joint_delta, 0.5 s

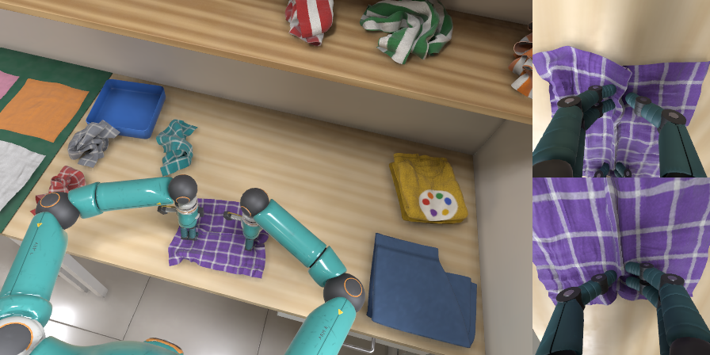R joints 91 46 -56 94 75 -97 60, 535 -102 796, 2 2 -100, 100 6 2, 11, tips 0 -15 144, 12 14 146, -12 14 145. L joints 96 45 -63 95 -100 94 79, 515 77 796, -1 0 -100, 99 17 -1, 12, tips 0 15 144, 12 -14 145, -12 -14 145. Torso joints 379. Base. Camera 101 -195 1842, 53 8 -84, 24 -97 6

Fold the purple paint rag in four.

R498499498497499502498489t500512496i500489497m500491498 L498499498498498498498488t500485495i500512496m500512496 B500500500
